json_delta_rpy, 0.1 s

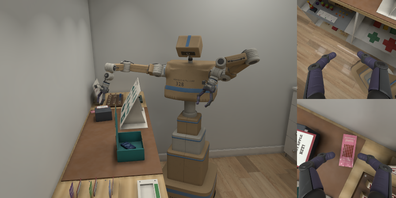R 408 -658 78, 34 -26 -90, -61 -79 -1, 55, tips 0 -36 136, 0 35 136. L 417 181 167, 50 -29 -82, -50 -87 0, 55, tips 0 36 146, 0 -35 147. Base. Camera 1946 466 693, -87 -39 -30, -40 92 -3

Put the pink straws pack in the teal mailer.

{"right": {"position": {"x": 0.8, "y": -3.3, "z": -4.7}, "rotation": {"roll": 0.9, "pitch": 1.6, "yaw": -1.5}, "grip": 0.45}}
